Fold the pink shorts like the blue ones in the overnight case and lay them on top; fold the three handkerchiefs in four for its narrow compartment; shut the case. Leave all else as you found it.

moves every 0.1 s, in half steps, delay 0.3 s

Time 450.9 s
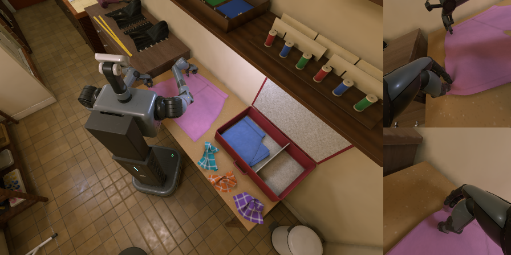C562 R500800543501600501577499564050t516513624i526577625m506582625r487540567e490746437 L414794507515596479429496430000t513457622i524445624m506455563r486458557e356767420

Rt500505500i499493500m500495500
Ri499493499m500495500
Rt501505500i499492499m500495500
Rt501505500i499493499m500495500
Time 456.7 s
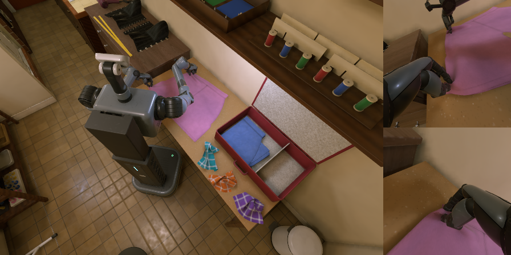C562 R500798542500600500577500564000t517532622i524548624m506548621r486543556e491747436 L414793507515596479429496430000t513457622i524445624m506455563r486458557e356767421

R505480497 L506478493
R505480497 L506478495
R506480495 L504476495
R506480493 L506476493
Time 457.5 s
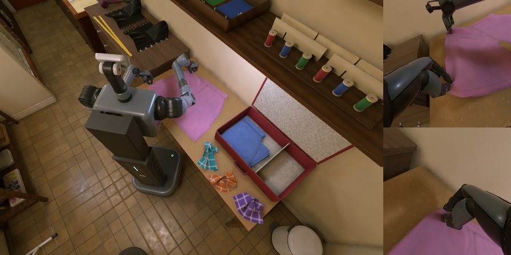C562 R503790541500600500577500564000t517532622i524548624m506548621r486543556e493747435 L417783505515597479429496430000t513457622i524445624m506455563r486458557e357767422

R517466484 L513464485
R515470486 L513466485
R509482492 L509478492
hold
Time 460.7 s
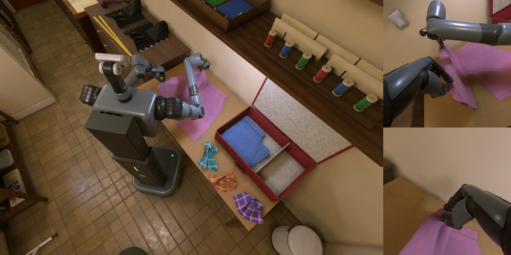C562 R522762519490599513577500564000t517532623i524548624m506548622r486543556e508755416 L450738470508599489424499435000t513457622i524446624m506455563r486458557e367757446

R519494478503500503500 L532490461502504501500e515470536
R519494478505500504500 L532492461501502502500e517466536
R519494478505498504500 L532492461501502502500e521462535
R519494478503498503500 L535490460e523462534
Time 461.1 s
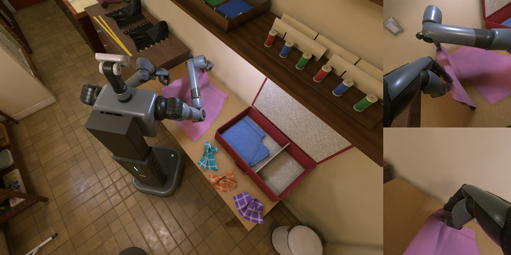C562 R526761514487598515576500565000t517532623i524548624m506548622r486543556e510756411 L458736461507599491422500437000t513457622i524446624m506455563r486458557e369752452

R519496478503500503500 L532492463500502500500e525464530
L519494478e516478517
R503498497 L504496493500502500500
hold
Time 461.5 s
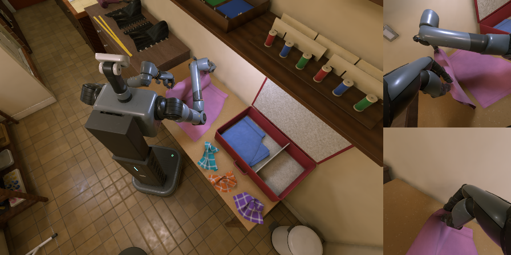C562 R530760509484597518576500565000t517532623i524548624m506548622r486543556e511757406 L465734453506600492421500438000t513457622i524446624m506455563r486458557e374744460

hold
L500500500
hold
hold
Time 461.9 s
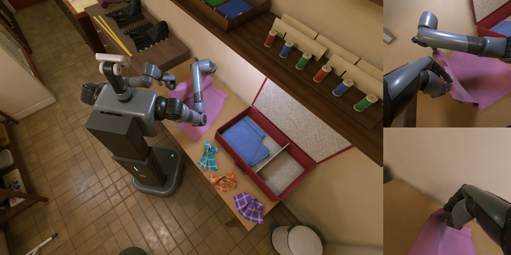C562 R531759508483597520576500565000t517532623i524548624m506548622r486543556e511758404 L468734450505600492421499439000t513457622i524446624m506455563r486458557e376741463

hold
hold
hold
hold
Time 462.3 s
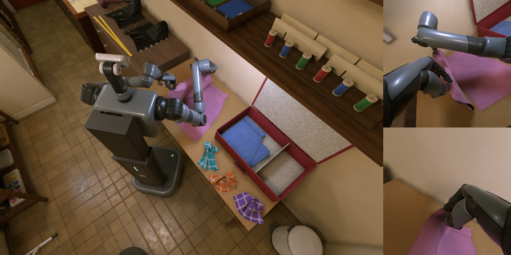C562 R531759508483597520576500565000t517532623i524548624m506548622r486543556e511758404 L468734450505600492421499439000t513457622i524446624m506455563r486458557e376741463

hold
hold
hold
hold
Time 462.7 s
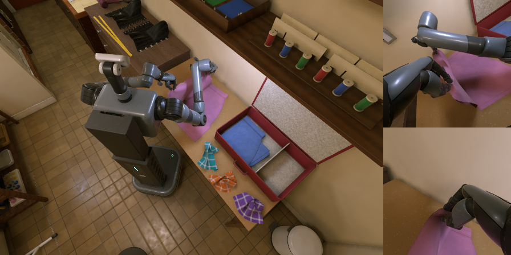C562 R531759508484597520576500565000t517532623i524548624m506548622r486543556e511758405 L468734450505600492421499439000t513457622i524446624m506455563r486458557e376741463

hold
hold
hold
hold
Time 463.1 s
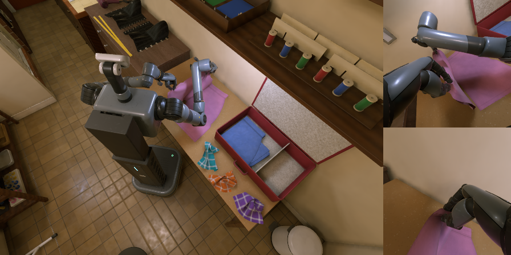C562 R531759508484597520576500565000t517532623i524548624m506548622r486543556e511758405 L468734450505600492421499439000t513457622i524446624m506455563r486458557e376741463

hold
hold
hold
hold
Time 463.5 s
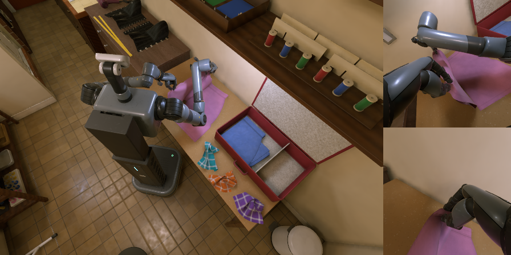C562 R531759508484597520576500565000t517532623i524548624m506548622r486543556e511758404 L468734450505600492421499439000t513457622i524446624m506455563r486458557e376741463

hold
hold
hold
Re512494493
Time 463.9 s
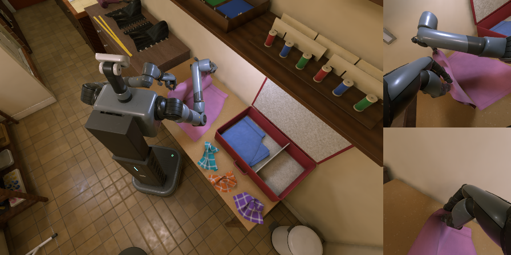C562 R531759508484597520576500565000t517532623i524548624m506548622r486543556e511758404 L468734450505600492421499439000t513457622i524446624m506455563r486458557e376741463

Re541478481
Re564462473
Re570452473
R500500500e568446474
R498500499e565440477
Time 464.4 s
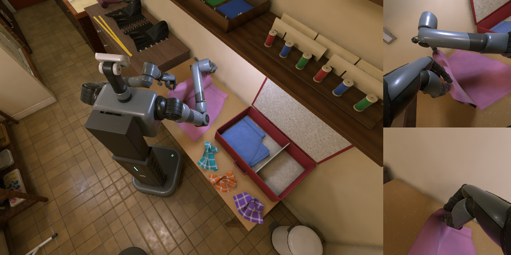C562 R531759508484597520576500565000t517532623i524548624m506548622r486543556e515756403 L468734450505600492421500439000t513457622i524446624m506455563r486458557e376741463

Re560434480
Re555430483
Re550426487
R500500500e545422490
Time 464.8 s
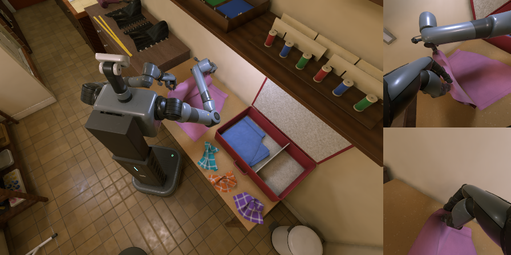C562 R531759508484597520576500565000t517532623i524548624m506548622r486543556e530744397 L468734450505600492421499439000t513457622i524446624m506455563r486458557e376741463

Re537420494
R498498499e530422498
Re523426500
Re516434503
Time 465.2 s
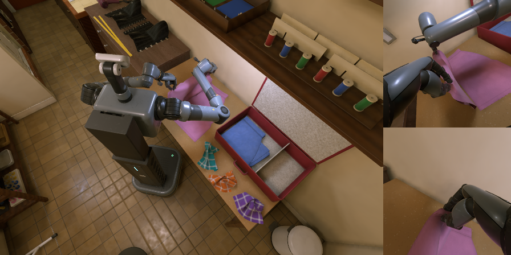C562 R531759508484597520576499565000t517532623i524548624m506548622r486543556e541728395 L468734450505600492421499439000t513457622i524446624m506455563r486458557e376741463

hold
R500500500
hold
hold
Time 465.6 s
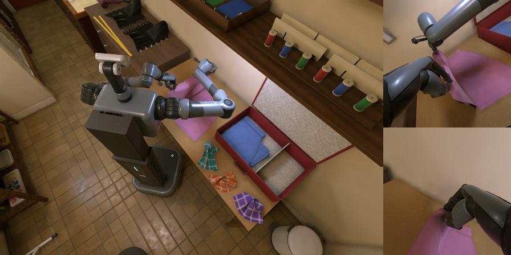C562 R531759508484597520576499565000t517532623i524548624m506548622r486543556e547712395 L468734450505600492421500439000t513457622i524446624m506455563r486458557e376741463

hold
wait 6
R501498502 L501500502 B498500500
R502498509 L502500509 B496500500
R502498513 L502498513 B493500500
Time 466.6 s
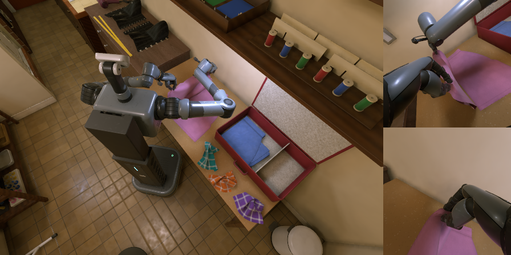C562 R531759508484597520576500565000t517532623i524548624m506548622r486543556e547711395 L468734450505600492421499439000t513457622i524446624m506455563r486458557e376741462

R503498518e497502518 L501498517 B491500500
R504498522 L502500521 B488500500
R505498526 L503500526 B487500500
R505500526 L505498526 B486500500
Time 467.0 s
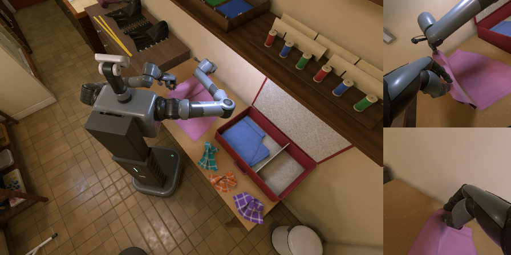C562 R531759508483597520576500565000t517532623i524548624m506548622r486543556e546712395 L468734450505600492421499439000t513457622i524446624m506455563r486458557e375741461

R505500526 L506500529 B485500500
R505500526 L505500526 B486500500
R503498524 L503498524 B487500500
R504498522 L504498522 B489500500
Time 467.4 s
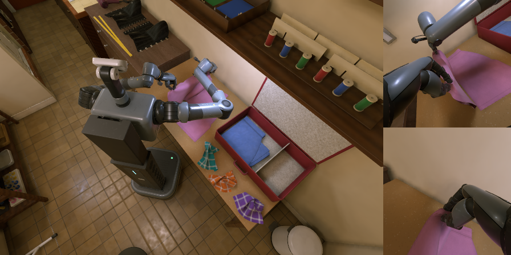C562 R531759508483597520576500565000t517532623i524548624m506548622r486543556e544713394 L468734450505600492421499439000t513457622i524446624m506455563r486458557e373740456

R503500518 L503500518 B491500500
R502500513 L502500513 B493500500
R500500508 L500500508
hold
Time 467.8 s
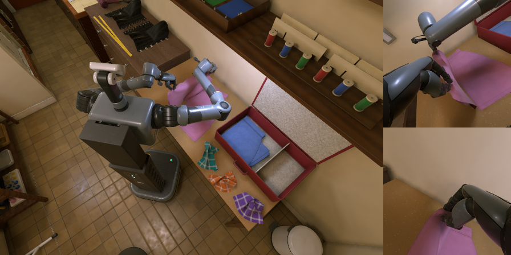C562 R531759508483597520576500565000t517532623i524548624m506548622r486543556e541715393 L468733450505600492421499439000t513457622i524446624m506455563r486458557e372739451

R499500504 B499500499
R496500505500498500500 L497500503500498500500 B499500497
R495498503 B499500494
R494496505 L498498501 B499500492
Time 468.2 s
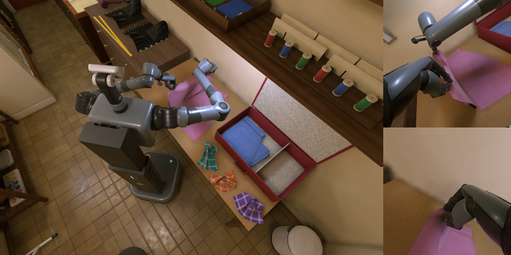C562 R531759508484597520576500565000t517532623i524548624m506548622r486543556e540716393 L468733450505600492421499439000t513457622i524446624m506455563r486458557e371739450

R491498508500498500500 L494500505 B499500490
R488500513 L491500508500498500500 B499500489
R482500518500496500500 L489500509500496500500 B499500487
R479498521500496500500 L486500511500494500500 B498500486
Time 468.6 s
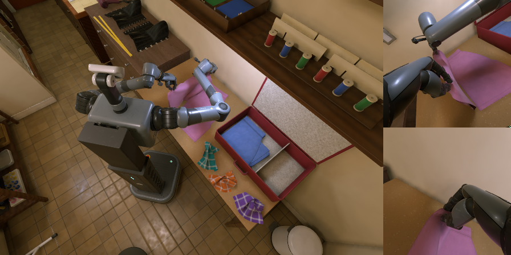C562 R532759507484597520576500565000t517532623i524548624m506548622r486543556e540716392 L468733449505600492420499440000t513457622i524446624m506455563r486458557e372739450

R476498524500496500500 L486498513 B498500484
R471498527500494500500 L483498514500496500500 B498500483
R471498529500494500500 L481500515500494500500 B497500482
R468500532500492500500 L480500517500492500500 B497500481
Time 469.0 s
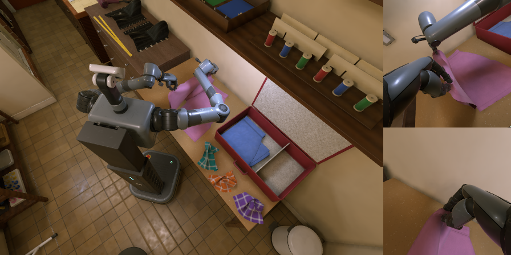C562 R534759506484597520577500564000t517532623i524548624m506548622r486543556e539717390 L469734449505600492420499440000t513457622i524446624m506455563r486458557e373739451

R463500533501492498500 L478498517502492501500 B497500479
R462498537501492498500e485498537 L478498519502492501500 B497500478
R462498539502492501500 L477500520500492500500 B497500478
R459498540502492501500 L475500522500492500500 B497500478
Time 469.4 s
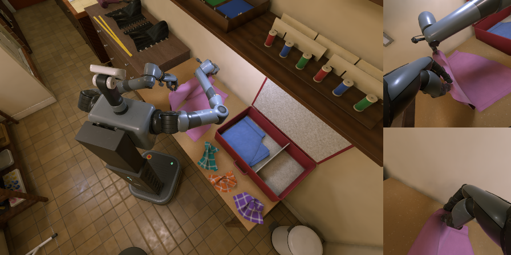C562 R535759505483597520577500563000t517532623i524548624m506548622r486543556e537719389 L470734449505600492419500441000t513457622i524446624m506455563r486458557e375740452

R454500543500492500500 L472500523499492502500 B497500477
R454498543500492500500 L472498523500492500500 B497500476
R454498543500490500500 L472500523500490500500 B497500476
R454500543500490500500 L472500523500490500500 B497500476
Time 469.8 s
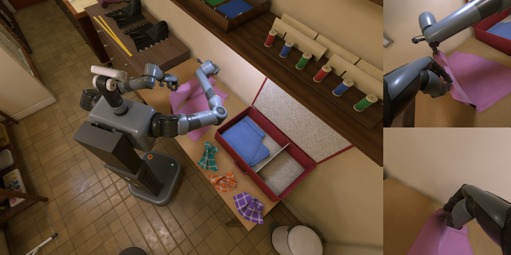C562 R536759504484597520578500563000t517532623i524548624m506548622r486543556e535720388 L471734448505600493419500442000t513457622i524446624m506455563r486458557e376741453

R454500545500492500500 L473498521500492500500 B497500476
R454498545502492501500 L472500523499492502500 B497500476
R453498547502490501500 L472498523499490502500 B497500477
R454498545501490498500e475490543 L472498523500490500500 B497500477
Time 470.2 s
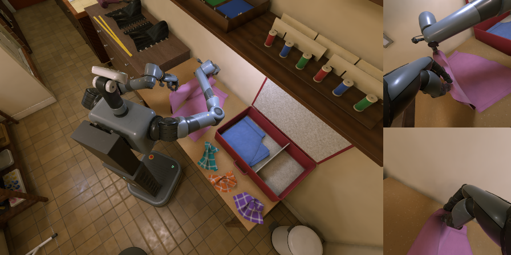C562 R537759504484597520578500563000t517532623i524548624m506548622r486543556e532720388 L471734448505600492419500442000t513457622i524446624m506455563r486458557e378742454

R454498545501490498500 L472500523502490501500 B497500478
R454498543500492500500 L473500521502492501500 B497500479
R455500541500492500500 L473500521500492500500 B497500480
R457498540500492500500 L474498519500492500500 B497500481
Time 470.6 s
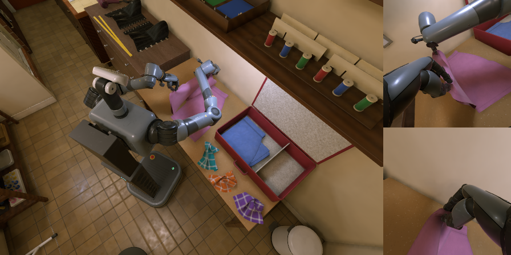C562 R537759504484597520578500563000t517532623i524548624m506548622r486543556e528720388 L471733448505600492419499442000t513457622i524446624m506455563r486458557e379743455

R460498536500492500500 L475500520500492500500 B497500482
R463498535502492499500 L478498519500492500500 B498500483
R465500534502492499500 L479498515500494500500 B498500485
R468500530500494500500 L479500515499494502500 B498500487
